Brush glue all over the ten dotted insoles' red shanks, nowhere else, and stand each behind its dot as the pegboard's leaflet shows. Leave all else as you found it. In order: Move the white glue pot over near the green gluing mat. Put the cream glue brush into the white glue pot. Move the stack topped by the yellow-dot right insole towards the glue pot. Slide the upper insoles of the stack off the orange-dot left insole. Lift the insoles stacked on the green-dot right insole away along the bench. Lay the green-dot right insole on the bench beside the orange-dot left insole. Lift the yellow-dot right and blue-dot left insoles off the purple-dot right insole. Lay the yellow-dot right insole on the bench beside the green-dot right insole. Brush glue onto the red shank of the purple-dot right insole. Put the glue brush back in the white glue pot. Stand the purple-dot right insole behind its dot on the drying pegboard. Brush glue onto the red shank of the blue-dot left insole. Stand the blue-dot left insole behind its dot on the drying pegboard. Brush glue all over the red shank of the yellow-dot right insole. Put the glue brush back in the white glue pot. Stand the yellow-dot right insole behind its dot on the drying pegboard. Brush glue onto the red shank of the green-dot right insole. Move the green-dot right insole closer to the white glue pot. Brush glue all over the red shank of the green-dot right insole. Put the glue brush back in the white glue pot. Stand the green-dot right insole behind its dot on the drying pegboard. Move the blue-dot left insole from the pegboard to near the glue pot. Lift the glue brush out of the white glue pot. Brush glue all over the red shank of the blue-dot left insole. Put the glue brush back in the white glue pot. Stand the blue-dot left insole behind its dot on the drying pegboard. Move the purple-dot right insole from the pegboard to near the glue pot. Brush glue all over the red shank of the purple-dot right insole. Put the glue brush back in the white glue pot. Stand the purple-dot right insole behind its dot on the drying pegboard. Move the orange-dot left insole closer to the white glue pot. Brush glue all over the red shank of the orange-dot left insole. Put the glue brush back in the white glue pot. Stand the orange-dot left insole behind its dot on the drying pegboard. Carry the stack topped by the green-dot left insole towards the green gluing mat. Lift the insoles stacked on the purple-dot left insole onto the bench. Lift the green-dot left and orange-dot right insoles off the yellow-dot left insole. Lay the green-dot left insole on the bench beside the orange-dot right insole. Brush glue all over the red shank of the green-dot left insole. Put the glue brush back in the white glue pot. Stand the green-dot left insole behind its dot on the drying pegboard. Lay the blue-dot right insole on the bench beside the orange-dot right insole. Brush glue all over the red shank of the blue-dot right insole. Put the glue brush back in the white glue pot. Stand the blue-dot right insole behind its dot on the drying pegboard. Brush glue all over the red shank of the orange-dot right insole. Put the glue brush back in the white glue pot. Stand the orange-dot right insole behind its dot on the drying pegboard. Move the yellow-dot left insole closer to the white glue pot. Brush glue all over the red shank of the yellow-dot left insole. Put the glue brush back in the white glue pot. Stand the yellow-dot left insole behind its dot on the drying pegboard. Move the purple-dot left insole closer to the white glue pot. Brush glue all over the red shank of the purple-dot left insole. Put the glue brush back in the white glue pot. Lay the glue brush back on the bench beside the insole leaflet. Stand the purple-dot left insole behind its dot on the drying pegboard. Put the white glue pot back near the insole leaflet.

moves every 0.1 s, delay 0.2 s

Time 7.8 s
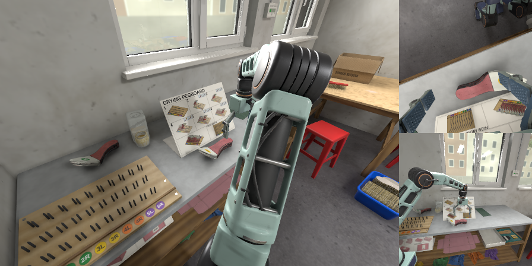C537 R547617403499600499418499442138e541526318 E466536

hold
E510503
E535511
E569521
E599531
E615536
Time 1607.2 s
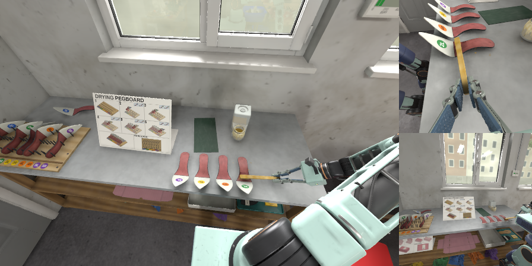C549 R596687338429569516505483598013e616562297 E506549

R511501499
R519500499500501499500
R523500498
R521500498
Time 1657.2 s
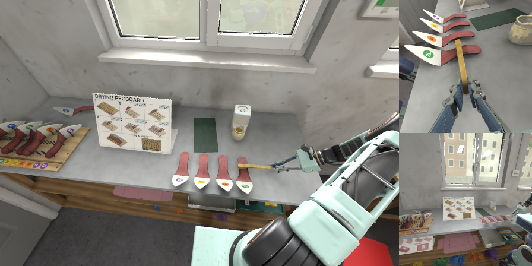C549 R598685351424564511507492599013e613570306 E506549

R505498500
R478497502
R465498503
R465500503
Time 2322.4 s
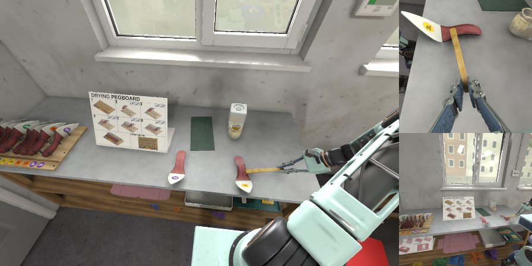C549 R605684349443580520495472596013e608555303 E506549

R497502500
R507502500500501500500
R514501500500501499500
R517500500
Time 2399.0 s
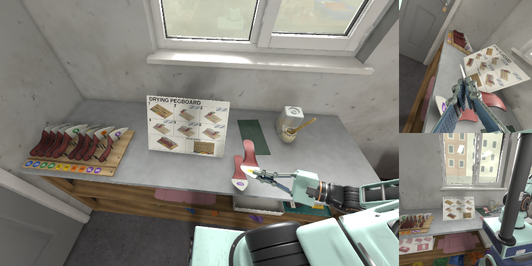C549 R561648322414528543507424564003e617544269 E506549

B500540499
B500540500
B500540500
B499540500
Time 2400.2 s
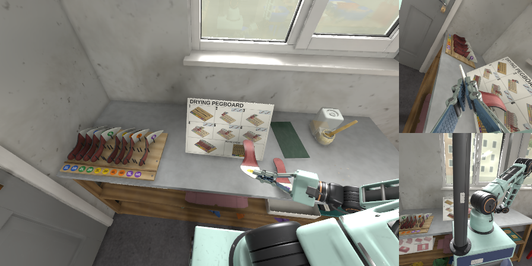C549 R561648322414528543507424564003e617544269 E506549

B500535500
B499534500
B499533500
B500531500
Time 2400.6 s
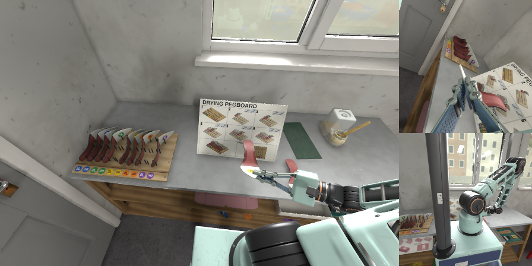C549 R561648322414528542507424564003e617544269 E506549

B500531499
B500529499
B500528500
B500527500
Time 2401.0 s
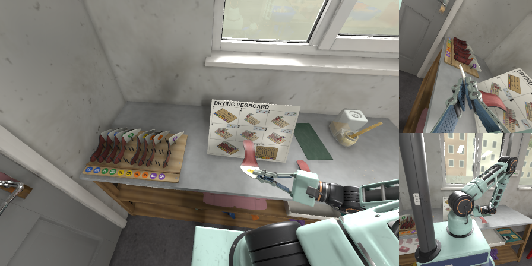C549 R561648322414528543507424564003e617544269 E506549

B500525500
B500524500
B500522500
B500520500
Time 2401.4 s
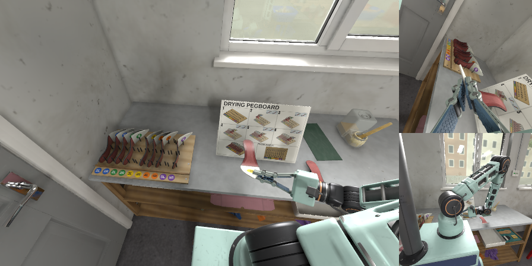C549 R561648322414528542507424564003e617544269 E506549

B500518500
B500517500
B500516500
B500514500
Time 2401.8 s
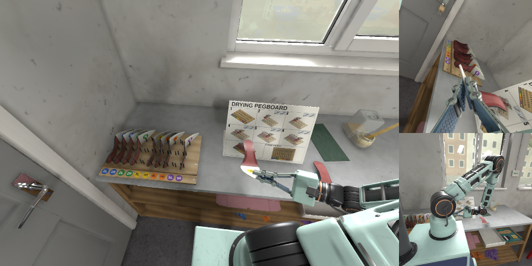C549 R561648322414528543507424564003e617544269 E506549

B500512500
B500510500
B499508500
B499506500
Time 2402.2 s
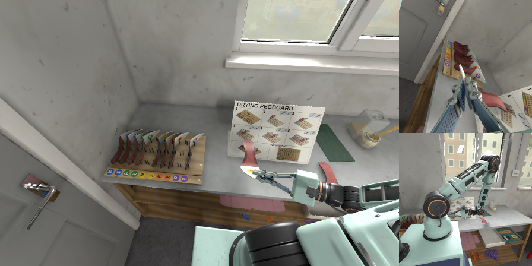C549 R561648322414528543507424564003e617544269 E506549

B500505500
hold
hold
hold
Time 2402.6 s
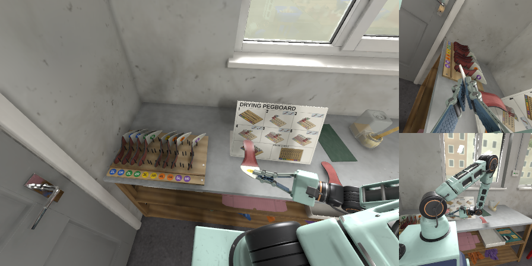C549 R561648322414528543507424564003e617544269 E506549

R494494504503498497500
R487488509508495492500
R477481516513491486500
R469477522518488482500
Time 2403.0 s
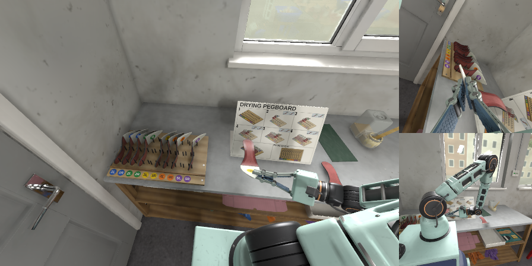C549 R560647323414528542505422563003e616543269 E506549

R465478525520486480500
R464481525521485481500
R464484525521483482500
R464486525521482482500
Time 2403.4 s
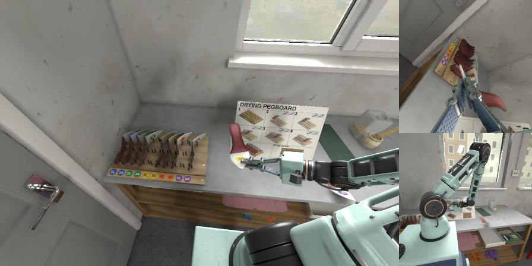C549 R547638331416541536474412540003e603529272 E506549

R464488526520481482500
R465490526520480483500
R465493526520479484500
R464495526519478484500
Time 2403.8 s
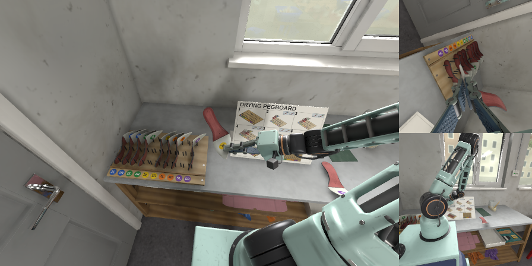C549 R531632342420554527444417501003e589520276 E506549

R464497526518478485500
R464499526518477486500
R464501526517476486500
R464503526517475487500
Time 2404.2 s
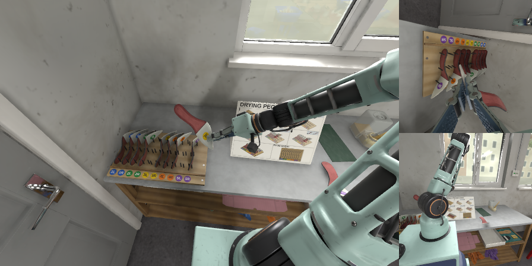C549 R515630353427566518434438458003e580517284 E506549

R465506525516474488500
R465508525515474488500
R464510526514473489500
R464512525514472490500
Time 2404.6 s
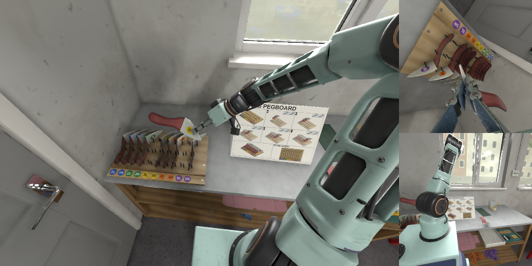C549 R499632364435576508449465422003e571520298 E506549

R465515525513472491500
R465516525512472492500
R464519526511471492500
R465521526510470493500
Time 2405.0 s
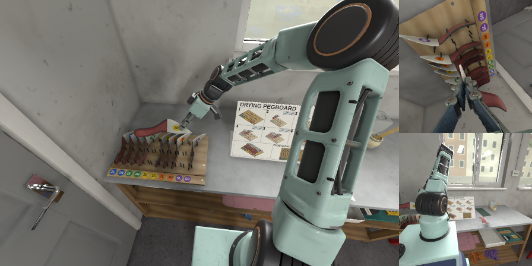C549 R483638374446584499485489402003e559528314 E506549

R465523525509470494500
R465526525509470495500
R465530524508471496500
R467531523506472496500
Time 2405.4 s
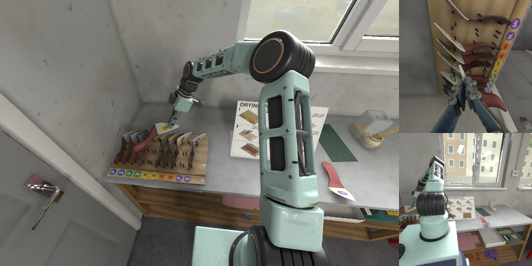C549 R467647385458590488531502405003e543545330 E506549

R475526517504478497500
R484518510503487499500
R494508505502494501500
hold
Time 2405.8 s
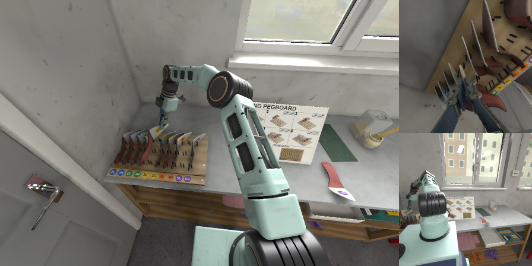C549 R453660394470594481567506426003e523570338 E506549

hold
R500499500500501500500
hold
R500500500
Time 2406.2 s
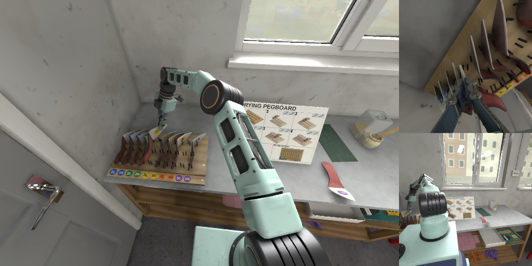C549 R452662396471594481571508430003e520574339 E506549

hold
R501503502
R503505503499501501500
R503506503498502501500
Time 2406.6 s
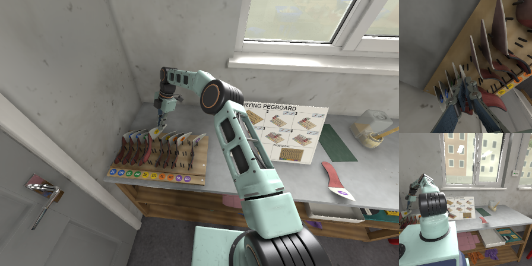C549 R451662396471594481571508430003e520573339 E506549

R503506503498502501500
R501504502
hold
R500505500
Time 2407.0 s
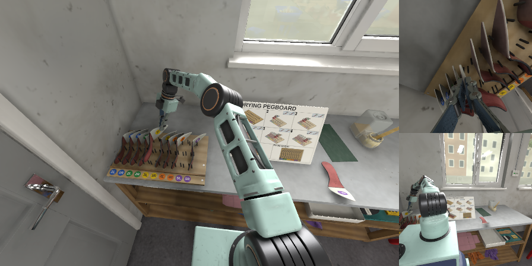C549 R453664397469593480569507428003e520577340 E506549

R500510500
R500514500
R500515501
R500516501
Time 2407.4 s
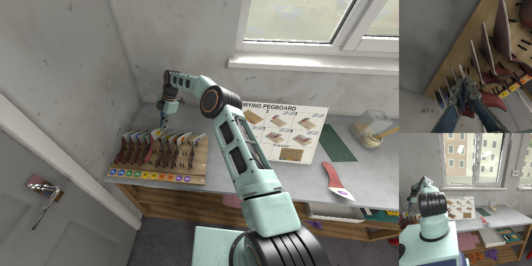C549 R453667397469593480569507428003e520579340 E506549

R500516500
R500514500
R500512500
hold
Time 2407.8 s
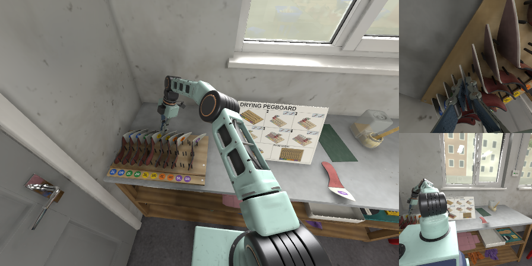C549 R453674397469593480569507428003e519583340 E506549

R500502500
hold
hold
R500501500500500499510
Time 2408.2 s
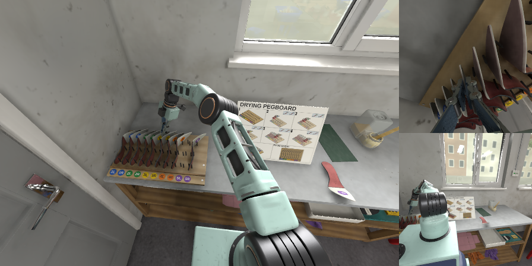C549 R453677397469593480569507428003e519585341 E506549

R500501500500500499507
hold
hold
R500495500
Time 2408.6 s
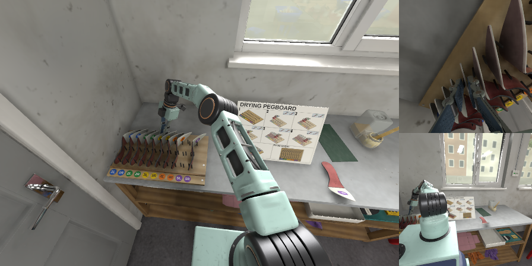C549 R453677397470593480569507428016e519586340 E506549

R500486500
R504476498500502501500
R510466495499506501500
R521465490498512502515
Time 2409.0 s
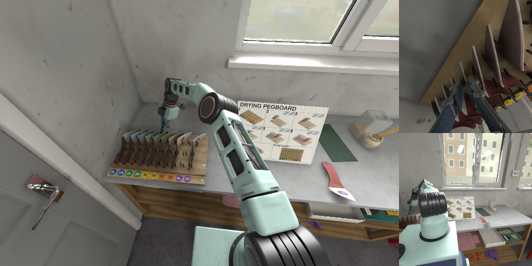C549 R453674397470593480569507428013e519584340 E506549

R532472482496520503500
R541479477494525503500
R547481474492528504500
R550482472491529505500
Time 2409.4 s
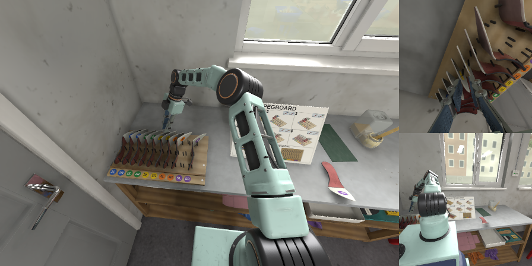C549 R461661393464592484554506416024e534563338 E506549

R552484471490530506500
R552486471489530507500
R552488472488529508500
R552489472487529508500
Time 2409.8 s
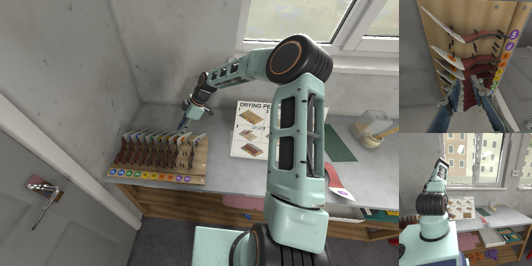C549 R483653381452587492512498401028e557542326 E506549

R551491472486528509500
R550493472485527510500
R552495472485527511500
R552496471484526511500
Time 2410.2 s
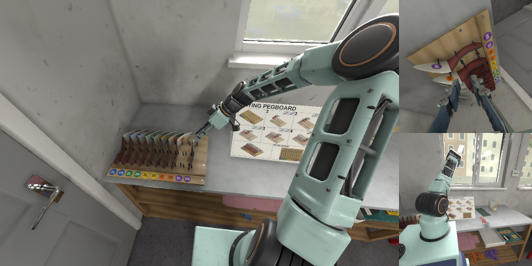C549 R506648369441580501469479407028e577532310 E506549

R552497472483525512500
R551499472483524513500
R552502471482523513500
R551503472482522513500
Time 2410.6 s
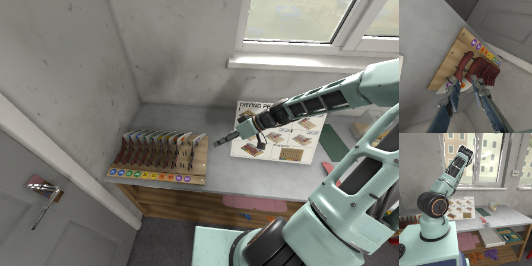C549 R529646358430571510442452435028e593530294 E506549

R552505472481522514500
R552506472481521515500
R552508471480520516500
R551510472480519516500
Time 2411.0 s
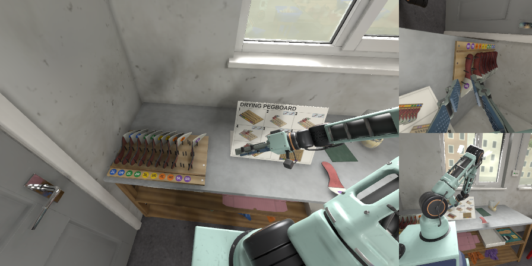C549 R552647346422560519437427474028e604533282 E506549

R551512471479518517500
R551513471479517517500
R552515472478516518500
R551517473478515518500
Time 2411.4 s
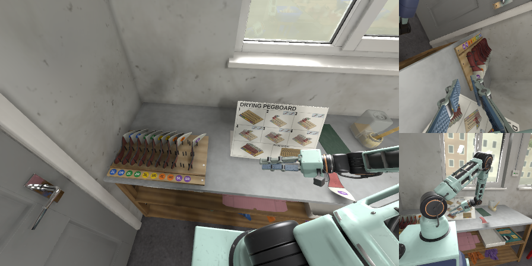C549 R575650334416547527456412516028e614542275 E506549

R549520473479514518500
R543520476482512517500
R532517483486508512500
R519512490491504507500
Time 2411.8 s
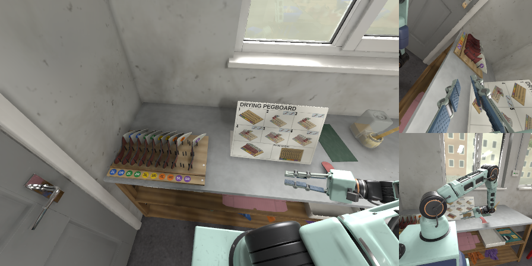C549 R598658322412533534488415552028e624558271 E506549

R508506496496502503500
hold
hold
hold
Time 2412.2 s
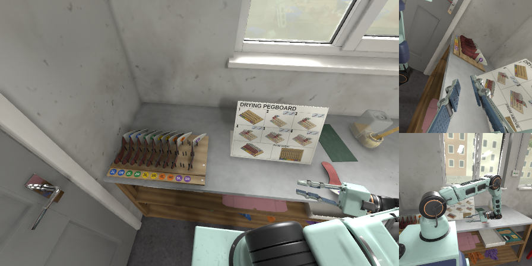C549 R608663316411527538504424565028e628569270 E506549

hold
hold
R499500501
hold
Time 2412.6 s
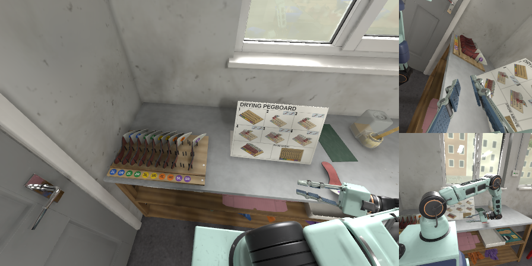C549 R608663316411527538504424564028e628569270 E506549

hold
hold
B500499500
B500496500
B500492500
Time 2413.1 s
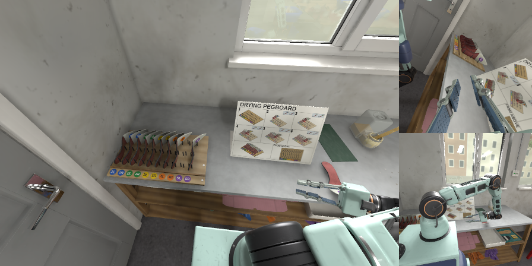C549 R608663317411527538504424564028e628569270 E506549

B500488500
B501484500
B501480500
B500477500
